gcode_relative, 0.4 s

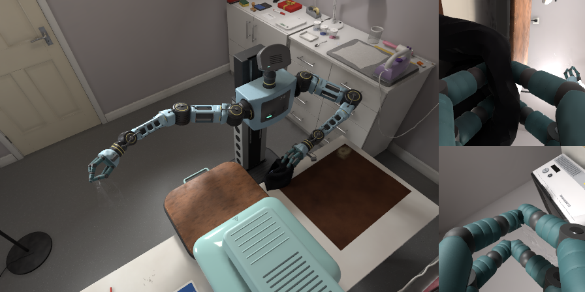R 124 -966 1098, 48 -88 -7, 41 29 -87, 0, tips 16 4 128, 19 12 134, -19 4 132, -19 -5 132. L 383 -144 849, 9 -98 -20, 2 -19 98, 1, tips 18 0 128, 19 -16 129, -19 -18 130, -19 0 128. Camera 995 -825 1991, -59 31 -74, 53 85 -7

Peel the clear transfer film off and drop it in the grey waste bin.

T2 G91 G1 X0.0 Y0.0 Z0.0 A0.0 B0.0 C0.0 S0.0
